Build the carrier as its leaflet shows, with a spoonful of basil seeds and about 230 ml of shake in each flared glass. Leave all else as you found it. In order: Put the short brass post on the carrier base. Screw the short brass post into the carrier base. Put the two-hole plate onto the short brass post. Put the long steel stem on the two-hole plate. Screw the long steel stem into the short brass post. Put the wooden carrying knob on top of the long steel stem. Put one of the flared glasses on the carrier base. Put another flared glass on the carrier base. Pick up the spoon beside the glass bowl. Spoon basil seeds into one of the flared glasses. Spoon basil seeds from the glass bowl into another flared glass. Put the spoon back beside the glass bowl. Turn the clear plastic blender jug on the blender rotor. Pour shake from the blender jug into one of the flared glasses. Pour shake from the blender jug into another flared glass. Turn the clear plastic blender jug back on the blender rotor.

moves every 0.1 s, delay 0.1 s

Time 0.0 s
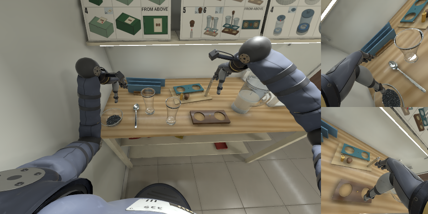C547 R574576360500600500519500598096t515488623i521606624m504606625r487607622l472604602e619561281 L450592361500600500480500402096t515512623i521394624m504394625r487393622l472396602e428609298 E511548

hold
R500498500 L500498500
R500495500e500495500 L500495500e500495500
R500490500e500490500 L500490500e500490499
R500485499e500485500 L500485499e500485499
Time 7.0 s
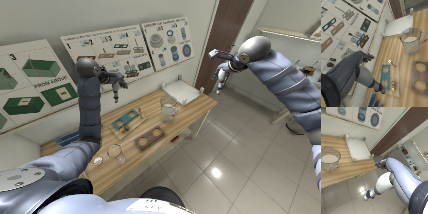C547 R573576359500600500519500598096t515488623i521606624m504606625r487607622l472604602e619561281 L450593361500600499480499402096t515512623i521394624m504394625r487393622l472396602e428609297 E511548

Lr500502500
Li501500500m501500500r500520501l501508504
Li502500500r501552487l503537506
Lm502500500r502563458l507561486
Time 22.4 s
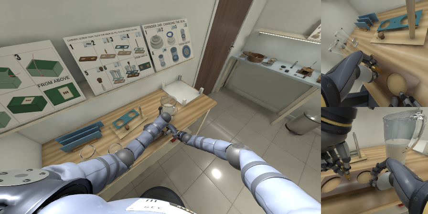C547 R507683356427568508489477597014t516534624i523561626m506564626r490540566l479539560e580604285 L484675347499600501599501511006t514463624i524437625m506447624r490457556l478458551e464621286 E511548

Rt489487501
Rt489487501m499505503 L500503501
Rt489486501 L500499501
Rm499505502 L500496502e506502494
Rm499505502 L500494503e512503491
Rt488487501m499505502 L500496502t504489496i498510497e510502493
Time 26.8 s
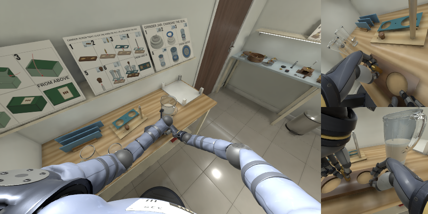C547 R507683356427568507489478597013t516533624i523561626m506561625r490540566l479539560e580603285 L485677346495600507599504512014t515466624i525432626m506442624r490457556l478458551e462622285 E511548

Li499500500m500490501r500502506l500501503
Lt500504500i499503499m500497500r500500504l501501505
Rt485487500 Lt500502500i500503500r500500503
Lr500500502l500500503
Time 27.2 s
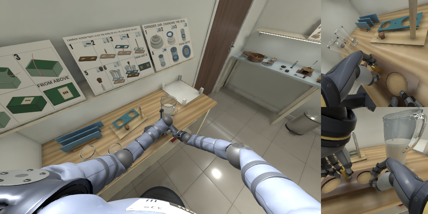C547 R507683356427568507489478597014t516533624i523561626m506561625r490540566l479539560e580603285 L485677346495600507599504512027t515473624i524431625m506431625r490459562l478460555e462622285 E511548

Lr500500502l500500502
Lr500500502l500500502
Rt485488500 Lr500500502
Lr500500502
Rm499500501 Ll500501501e497499504
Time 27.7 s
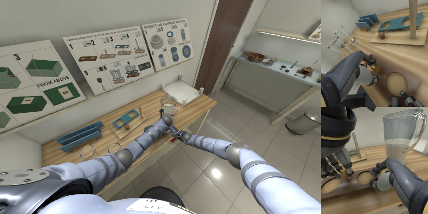C547 R507683356427568507489478597014t516532624i523561626m506561625r490540566l479539560e580603285 L485677346495600507599504512027t515474624i524432626m506432625r490459565l478460559e462622285 E511548

L501501502r500501501e489495512
Le484492519
Rt486489501m500501501 Le483490521
Ll501500500e484488521
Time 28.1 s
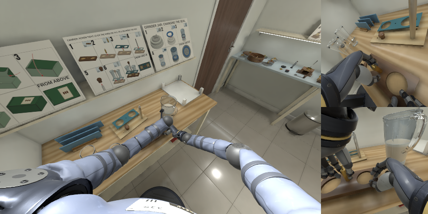C547 R507683356427568507489477597014t516532624i523561626m506560625r490540566l479539560e580603285 L485677346495600507599504512027t515474624i524432626m506432625r490460566l478461560e457619291 E511548

Le486486521
Rt486489501m500501501 Le488485521
Rm500501501 Le490484521
Le491482521
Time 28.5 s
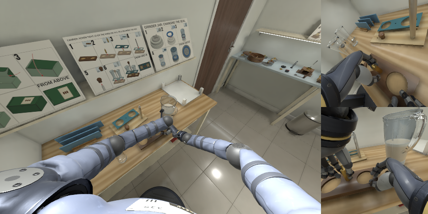C547 R507683356427568507489478597013t516533624i523561626m506561625r490540566l479539560e580603285 L485677346495600507599504512027t515474624i524432626m506432625r490460566l479461560e451612300 E511548

Le493481520
Le495480520
Le497479520
Rm499501501 Le499478519
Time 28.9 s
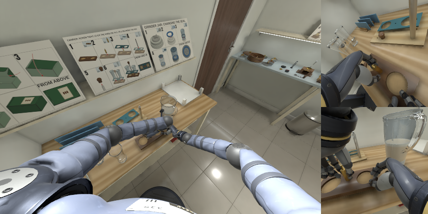C547 R507683356427568507489478597013t516533624i523561626m507561625r490540566l479539560e580603285 L485677346495600507599504512027t515474624i524432626m506432625r490460566l479461560e449604309 E511548

Le502477518
Le504476518
Rt487488501 L500502502e506476517
Le506480513
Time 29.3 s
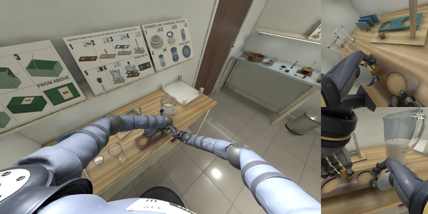C547 R507683356427568507489477597013t516533624i523561626m506561625r490540566l479539560e580603285 L485677346495600507599504512027t515474624i524432626m506432625r490460566l479461560e450594317 E511548

hold
hold
hold
Rt487487500 L499501503499500498500
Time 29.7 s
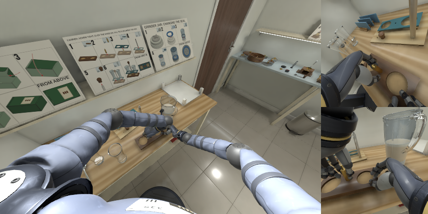C547 R507683356427568507489477597013t516533624i523561626m506561625r490540566l479539560e580603285 L485677346495600507599504512027t515474624i524432626m506432625r490460566l479461560e451591318 E511548

L497500504499500489500
Rt488487500m500502500 L494499505498501479500
L492499506498501474500e448490499
Rm500502501 L493499506498501475500
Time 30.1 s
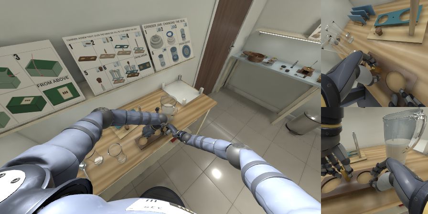C547 R507683356427568507489478597014t516533623i523561626m506561625r490540566l479539560e580603285 L484677347521598505597479511027t515474624i524432626m506432625r490460566l479461560e436589318 E511548

L496499505499500484500
hold
hold
Rt488488502
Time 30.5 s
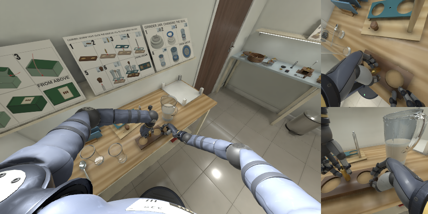C547 R507683356427568507489478597014t516533623i523561626m506561625r490540566l479539560e580603285 L484676347534594505593465511027t515474624i524432626m506432625r490460566l479461560e428587316 E511548

hold
Rm500502502 L499502501
hold
hold
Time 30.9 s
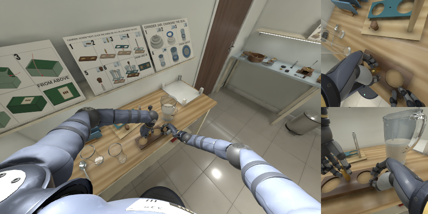C547 R507683356427568507489478597013t517533624i523561626m507562625r490540566l479539560e580603285 L484676347534594505593466511027t515474624i524432626m506432625r490460566l479461560e428588317 E511548

hold
Lt500492500i500507499m500508500
Lt500489500m500511500
Rt488487501m499501502 Lt500495500i500506500m500507500
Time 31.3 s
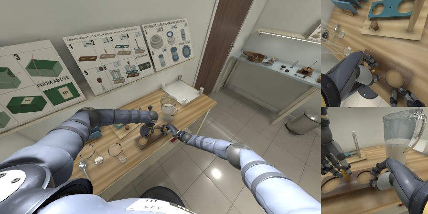C547 R507683356427568507489478597013t517533624i523561626m507561625r490540566l479539560e580603285 L484676347534594505593466511015t515468625i524438625m506438626r490460566l479461560e428588317 E511548

Lt500495500i500504500m501500500
Rm499502501 Lt500496499i499500500m500502499
Rt488487501 Lt501489497i499503499m500506498r500499498l500499498
Lt501487496i499505498m500508497r500500497l500500497
Ll501500497
L500502503499512500500i499506498m500509496r500500497l501500497
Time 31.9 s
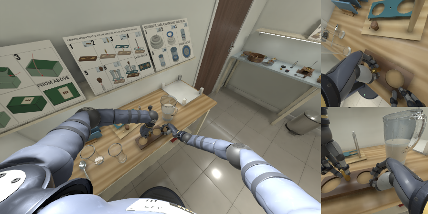C547 R507683356427568507489477597013t516533624i523561626m506561625r490540566l479539560e580603285 L484676347534594505593466511013t515466625i524439625m506438626r490460564l479461557e428588317 E511548

L500502504499533500500t501488496r500500497
L501502505500548500500m499509497l500500498e493488504
L501501505500553499500r500500497l500500498e490485504
L502501505500554499500t500487496l500500498e490486503
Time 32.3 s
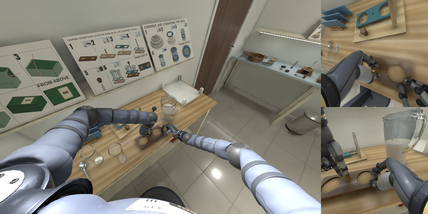C547 R507683356427568507489477597013t516533624i523561626m506561625r490540566l479539560e580603285 L484676347530594483583466455013t516466624i524439625m506438626r491460560l479461554e426583318 E511548

L503502505500554500500t500488496r500499497l500499498e490487502
Rt488486501 L503502504500553500500l500499498e491488502
L504501503500553499500e492486503
L504501502500553499500r499499499l500499499e494486503
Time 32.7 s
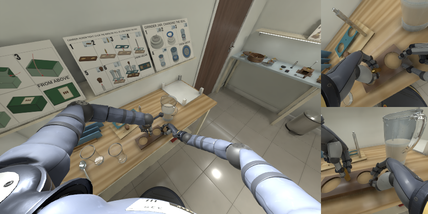C547 R507683356427568507489477597013t516533624i523561626m506561625r490540566l479539560e580603285 L484676348512594468534466412012t516466624i524439625m505439626r491459558l479460552e422578319 E511548

L504502502500553499500t500487496r499499499l500499499e497487504
L504502501499553500500t500485495i499506498m500509496e501487505
L504501500499553500500t500483495i499507498m500510496r500499499e504486506
L503501500499550500500t500483494r500498499e508486507
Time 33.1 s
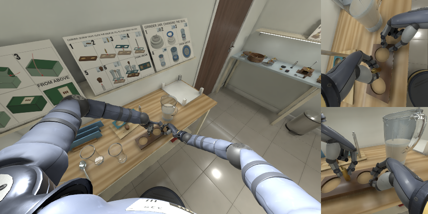C547 R507683356427568507489478597013t516533624i523561626m506561625r490540566l479539560e580603285 L484676348485594469462466414012t515467624i524439625m505439626r490459557l478459551e422571321 E511548

Rt489486500 L503501500500545499500e511485508
L502501500500541499500t501484495i499505499
L502501500499540500500t500487496i499504499m501508497
L501501500499540501500t501485495m501509496e502507499
